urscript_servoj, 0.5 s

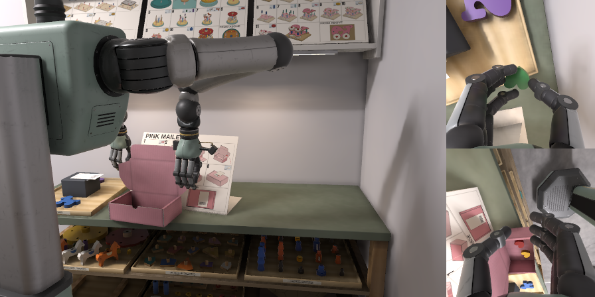R joints 99 41 -111 131 -72 -9 -1, 399 -161 165, 7 3 -100, -100 2 -7, 30, tips 0 -25 145, 23 23 147, 0 23 147, -23 23 147. L joints 55 17 -4 38 -68 -79 -132, 713 352 101, 13 7 -99, 98 -17 11, 36, tips 0 21 143, 23 -15 144, 0 -33 147, -23 -9 142. Torso joints 859. Base. Camera -587 -683 508, 90 37 -21, 38 -93 -2
servoj([1.7304, 0.7117, -1.9453, 2.2849, -1.2501, -0.1537, -0.0203]) # right
rq_move(195) # right
set_thumb([0.000, -0.025, 0.145]) # right
set_index([0.023, 0.023, 0.147]) # right
set_middle([0.000, 0.023, 0.147]) # right
set_ring([-0.023, 0.023, 0.147]) # right
servoj([0.9600, 0.3015, -0.0631, 0.6692, -1.1878, -1.3792, -2.3109]) # left
rq_move(181) # left
set_thumb([0.000, 0.021, 0.143]) # left
set_index([0.023, -0.015, 0.144]) # left
set_middle([0.000, -0.033, 0.147]) # left
set_ring([-0.023, -0.009, 0.142]) # left
set_torso([0.859])
set_base([0.000, 0.000, 0.0000])

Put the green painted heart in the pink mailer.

servoj([1.7297, 0.7111, -1.9456, 2.2839, -1.2499, -0.1546, -0.0207]) # right
rq_move(194) # right
set_thumb([0.000, -0.025, 0.146]) # right
set_index([0.023, 0.024, 0.147]) # right
servoj([0.9038, 0.2819, 0.0508, 0.8399, -1.3332, -1.4730, -2.2031]) # left
rq_move(211) # left
set_thumb([0.000, 0.000, 0.134]) # left
set_index([0.023, -0.008, 0.142]) # left
set_middle([0.000, -0.001, 0.137]) # left
set_ring([-0.023, -0.008, 0.142]) # left
set_base([0.000, 0.000, 0.0001])
